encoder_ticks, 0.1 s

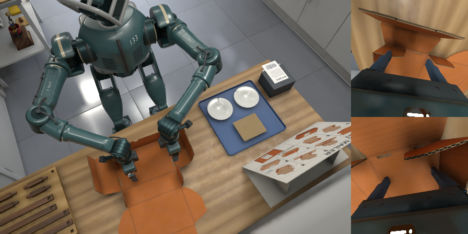R joints 97 26 -107 83 -82 78 -36, 518 -123 15, 0 -1 -100, -100 -1 0, 109. L joints 102 16 -103 73 -75 84 -35, 529 59 83, -1 0 -100, 100 0 -1, 90. Torso joints 260. Base. Camera 910 -34 1121, -44 14 -89, 36 93 -3
3154,2347,829,2992,1118,2930,1642,109,3212,2227,871,2879,1197,3009,1654,90,260,0,0,2048

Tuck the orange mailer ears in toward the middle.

3135,2341,818,2983,1109,2915,1636,109,3199,2216,865,2855,1187,2998,1641,90,258,0,0,2048
